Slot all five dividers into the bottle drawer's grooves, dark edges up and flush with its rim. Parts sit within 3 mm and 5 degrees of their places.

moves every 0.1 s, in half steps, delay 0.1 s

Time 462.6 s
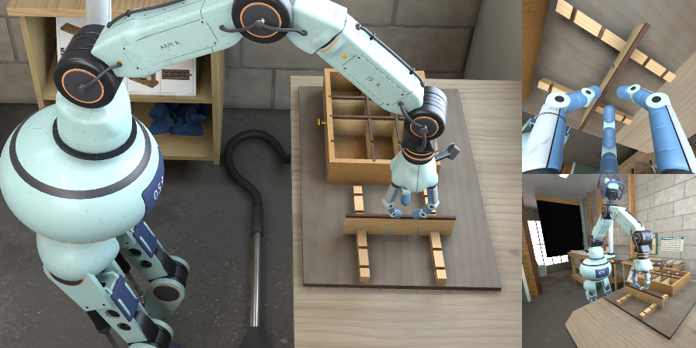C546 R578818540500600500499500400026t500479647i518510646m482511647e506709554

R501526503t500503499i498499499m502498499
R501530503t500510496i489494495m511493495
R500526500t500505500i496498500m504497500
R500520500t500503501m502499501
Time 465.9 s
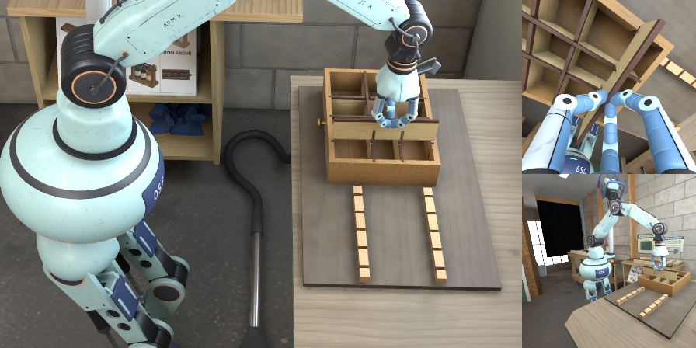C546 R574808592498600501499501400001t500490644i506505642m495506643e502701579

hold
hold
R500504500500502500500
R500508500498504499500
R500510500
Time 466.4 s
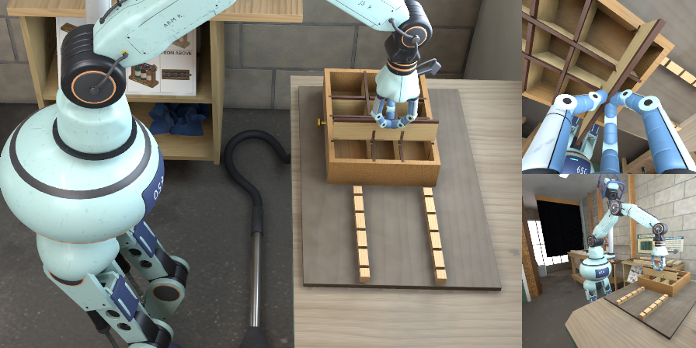C546 R574808591498600501498501400001t500490644i506505642m495506643e502701578

R500512500
R500514500
R500518500
R500526500
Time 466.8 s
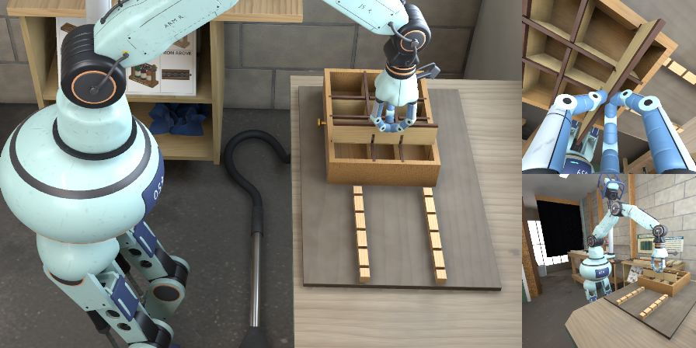C546 R574811591498600500497500400001t500490644i506505642m495506643e502702579

R500536500
R502542501
R500542500
R500536500
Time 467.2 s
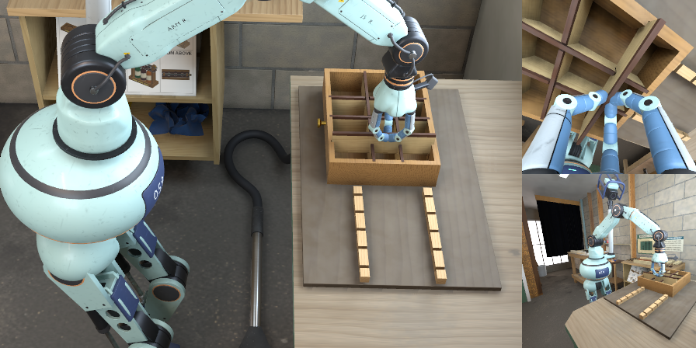C546 R574819592498600500497500400001t500490644i505505642m495506643e505705579

R499528502
R500518500
R500512500
hold
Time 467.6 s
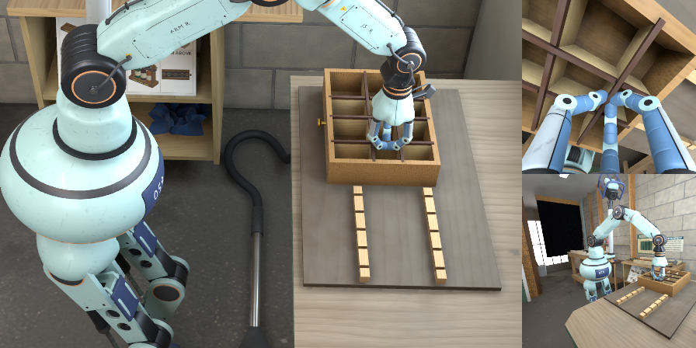C546 R574824592498600500497500400001t500490644i505505642m495506643e507709580

hold
Rt500524484i475483477m525483477
Rt500511494i488492492m512492492
Rt500499500i501500500m499500500
R500490500t500497500i502501500m498501500
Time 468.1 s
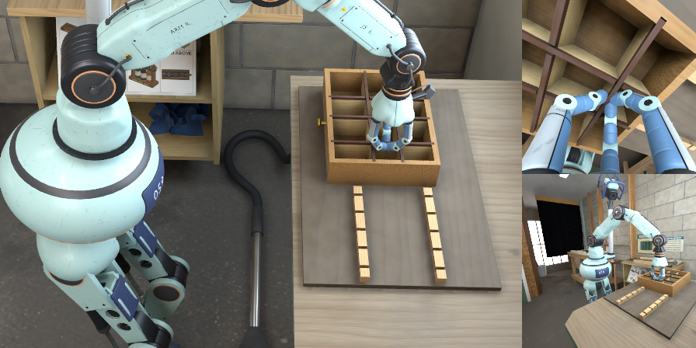C546 R574825592498600500497500400002t500489645i506506643m495506643e507709580

R500478500t500501500i500500499m500500499
R500456500501500498500t500500499i501500499m499500499
R497436501500500496500t500494500i506503501m493503501
R485422499501500485500t500477501i520510503m478511503
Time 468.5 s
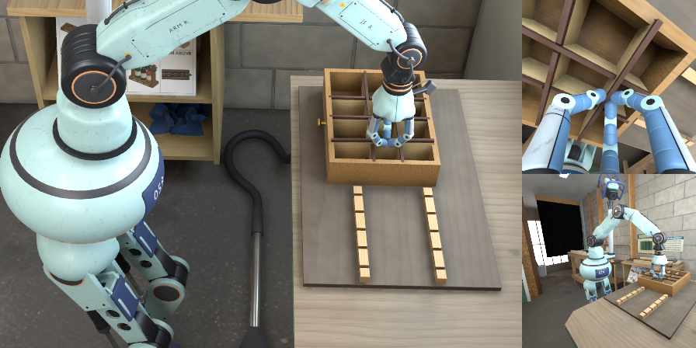C546 R574820592499600501497501400006t500487645i508507643m493507643e505706579

R471420496504500475500t500474501i524512503m474512503
R452434492504500471500t500482501i519509502m481509502
R434450492505500469500t500494500i510505501
R427470493503498472500
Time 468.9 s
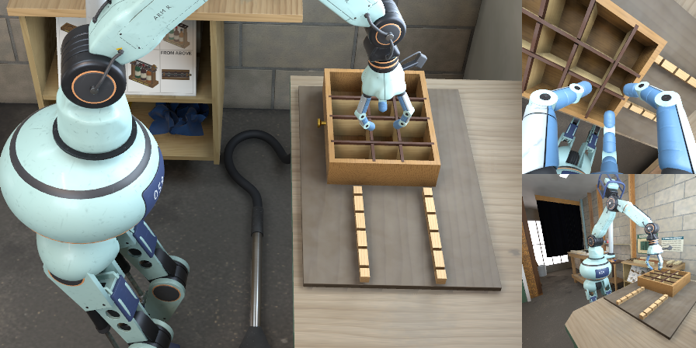C546 R568804591515599503497503400055t500462646i529517646m470518646e491689577

R430486492502498479500
R443498492501500489500
R460500494502500496500
R480500499
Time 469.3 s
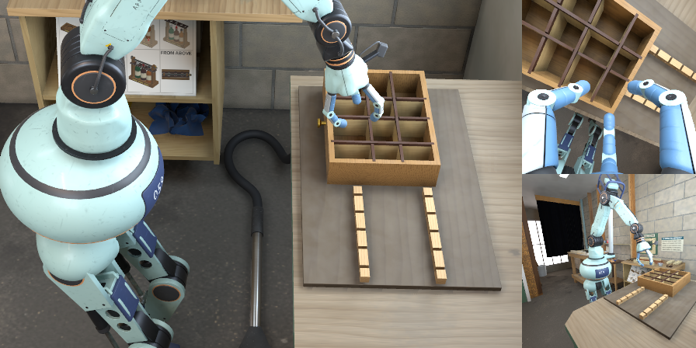C546 R554800589532595505498506400059t500462646i532519646m468519646e476677575

R494500499
hold
hold
hold
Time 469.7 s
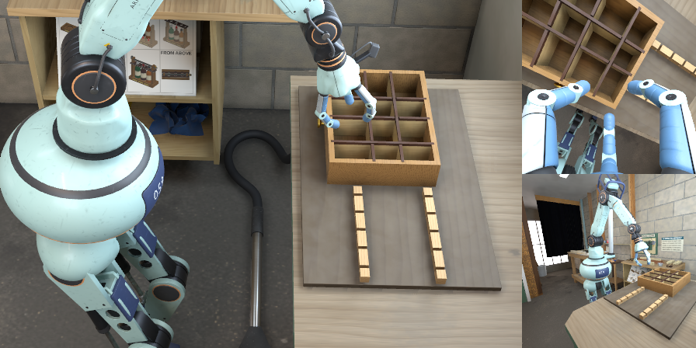C546 R551800589532595505499506400059t500462646i532519646m468519646e475676574

hold
hold
hold
hold
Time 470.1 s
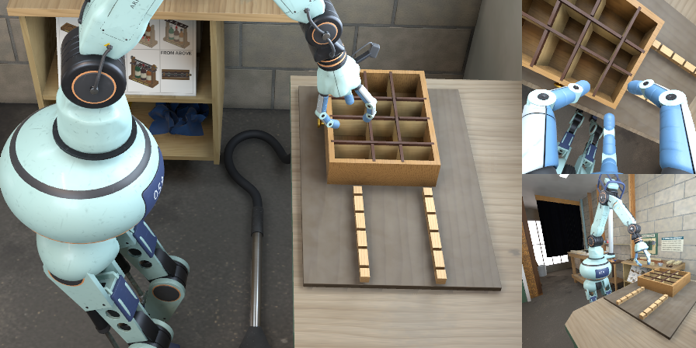C546 R551800589532595505499506400059t500462646i532519646m468519646e475676574

hold
hold
hold
hold
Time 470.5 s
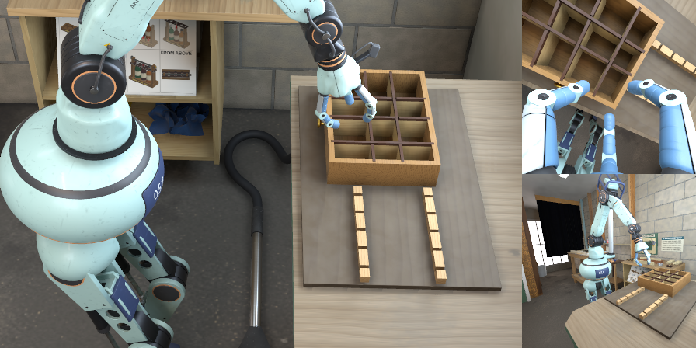C546 R551800589532595505499506400059t500462646i532519646m468519646e475676574

done
